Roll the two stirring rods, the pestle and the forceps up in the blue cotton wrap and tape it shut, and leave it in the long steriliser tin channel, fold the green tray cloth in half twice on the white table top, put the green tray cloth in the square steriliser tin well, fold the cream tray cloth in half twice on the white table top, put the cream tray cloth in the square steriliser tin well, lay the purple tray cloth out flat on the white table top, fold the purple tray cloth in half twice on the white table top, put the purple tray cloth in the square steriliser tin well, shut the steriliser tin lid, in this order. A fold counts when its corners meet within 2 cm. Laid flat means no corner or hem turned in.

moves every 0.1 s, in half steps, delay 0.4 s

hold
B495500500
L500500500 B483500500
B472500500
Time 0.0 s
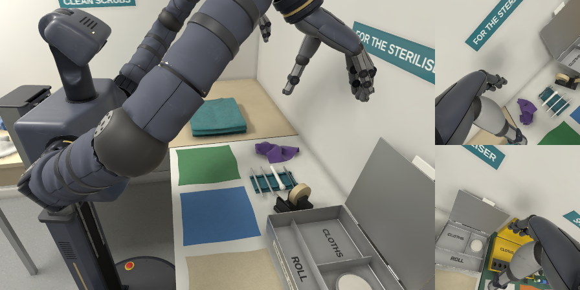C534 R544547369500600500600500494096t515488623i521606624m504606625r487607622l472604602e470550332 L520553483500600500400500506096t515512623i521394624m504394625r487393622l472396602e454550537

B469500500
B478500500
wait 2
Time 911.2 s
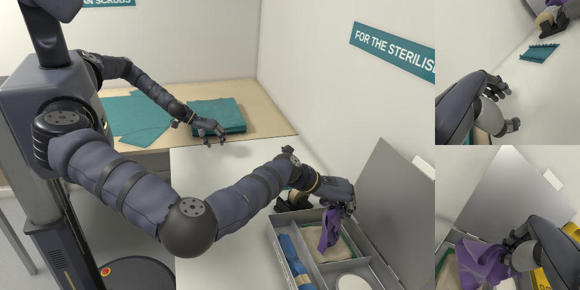C534 R579642390534594500594466500001t515534625i522551626m503550626r487547622l472549609e486590330 L493671512536593492409537519045t515483624i521423626m503423625r488423621l472420609e393603562

R500514502500498498500
R500512502
hold
R500502500
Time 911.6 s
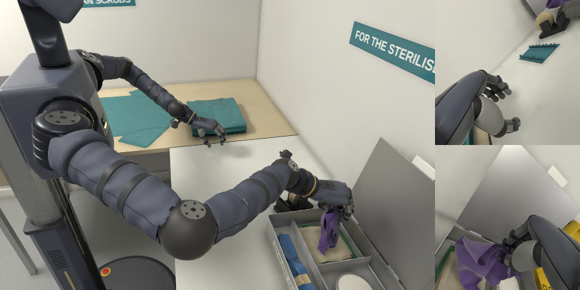C534 R579646390535594500594465501001t515534625i522551626m503550626r487547622l472549609e486592331 L493671512536593492409537519045t515483624i521423626m503423625r488423621l472420609e393603562

hold
hold
hold
hold
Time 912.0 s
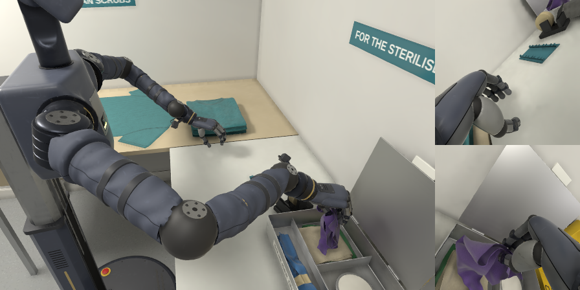C534 R579648391536593500593464502001t515534625i522551626m503550626r487547622l472549609e486593331 L493671512536593492409537519045t515483624i521423626m503423625r488423621l472420609e393603562

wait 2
R492494501500498500500
R484488500500496500500
R480486500500496502500
R480486500500496502500
R480486500500494502500
R478488500500494502500
R476492500500494502500
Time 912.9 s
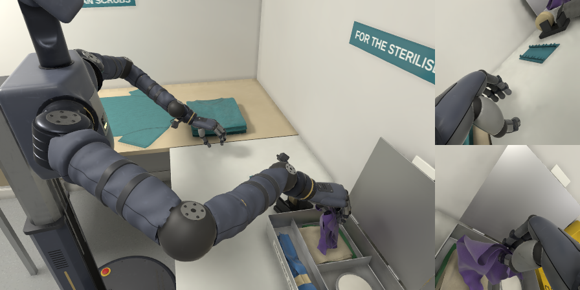C534 R577647391536593501593464503001t515534625i522551626m503550626r487547622l472549609e485592330 L493671512536593492409537519045t515483624i521423626m503423625r488423621l472420609e393603562

R476496500500494500500
R476498500500492500500
R476500498500492500500
R476500498500492500500
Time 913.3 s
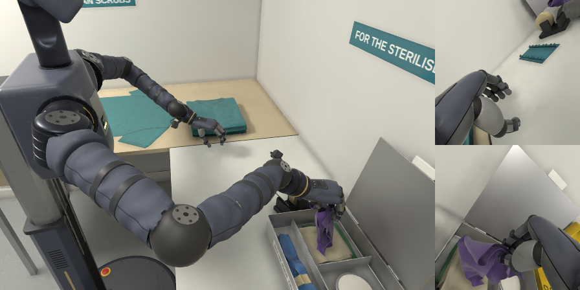C534 R572644391534594502594466507001t515534625i522551626m503550626r487547622l472549609e483590326 L493671512536593492409537519045t515483624i521423626m503423625r488423621l472420609e393603562

R476500500500494500500
R478502500500494502500
R480506498500494502500
R482508498500494500500
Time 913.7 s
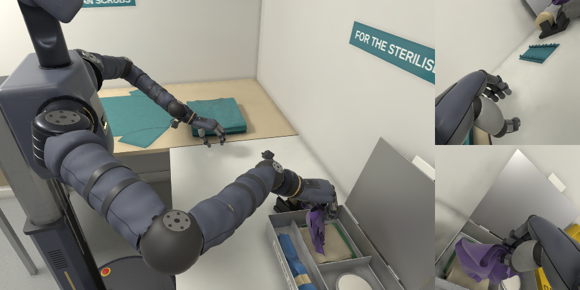C534 R567644391534594504593466512001t515534625i522551626m503550626r487547622l472549609e480590323 L493671512536593492409537519045t515483624i521423626m503423625r488423621l472420609e393603562

R484510498
R484510498500496500500
R486510497e495494494
R492506499500498500500
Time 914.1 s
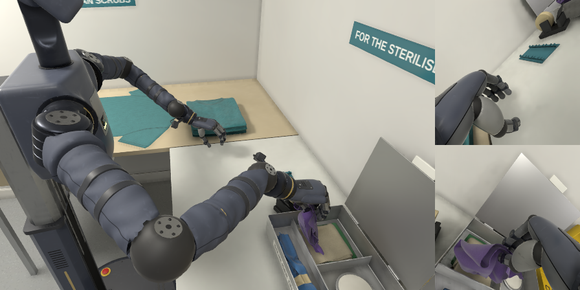C534 R562644391533594506593466516001t515534625i522551626m503550626r487547622l472549609e477589320 L493671512536593492409537519045t515483624i521423626m503423625r488423621l472420609e393603562

hold
hold
hold
hold
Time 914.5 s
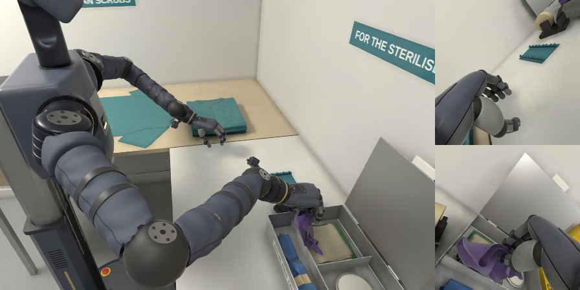C534 R558647391533594507592466519001t515534625i522551626m503550626r487547622l472549609e476589318 L493670512536593492409537519045t515483624i521423626m503423625r488423621l472420609e393603562

hold
hold
R506504499
R510510501500498500500
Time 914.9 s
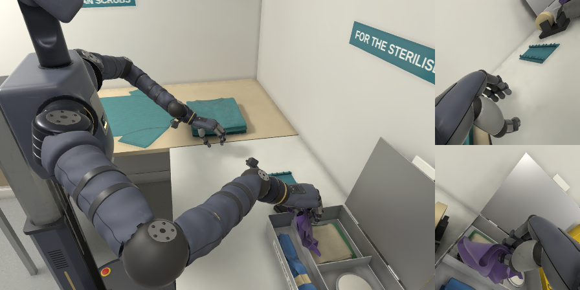C534 R558647391533594507592466519001t515534625i522551626m503550626r487547622l472549609e476589318 L493671512536593492409537519045t515483624i521423626m503423625r488423621l472420609e393603562

R512512501500496500500
R516510498
R518506500502498498500
R520504500502496498500
R522504500502496498500
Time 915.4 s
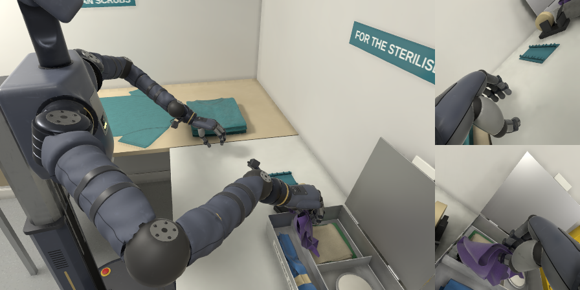C534 R560648391533594507592466520001t515534625i522551626m503550626r487547622l472549609e476589318 L493671512536593492409537519045t515483624i521423626m503423625r488423621l472420609e393603562

R522502502500496498500
R522502502500496498500
R524502500502496496500
R522502500502496496500
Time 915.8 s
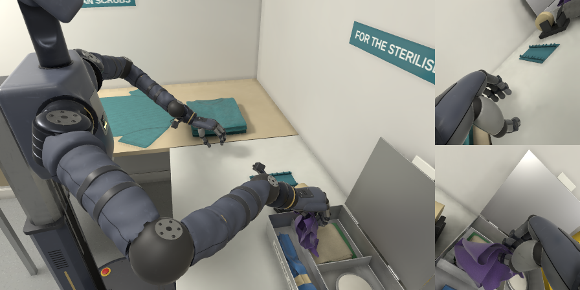C534 R564650391534594509591465522001t515534625i522551626m503550626r487547622l472549609e477590320 L493671512536593492409537519045t515483624i521423626m503423625r488423621l472420609e393603562

R522502502500496498500
R522500502500496498500
R522500500502494498500
R522502500502494498500
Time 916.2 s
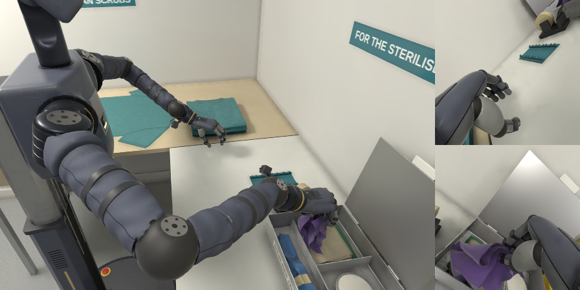C534 R569650391536593510589463525001t515534625i522551626m503550626r487547622l472549609e479591322 L493671512536593492409537519045t515483624i521423626m503423625r488423621l472420609e393603562

R524502502500494498500
R524502502500494498500
R524500500502494498500
R520500500502494498500
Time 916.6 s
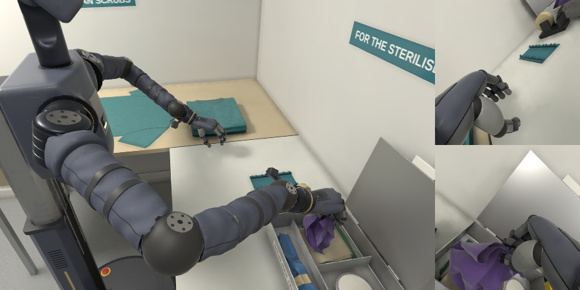C534 R574651391536592512588462528001t515534625i522551626m503550626r487547622l472549609e481592324 L493671512536593492409537519045t515483624i521423626m503423625r488423621l472420609e393603562

R518500500500494498500
R512500501
hold
hold
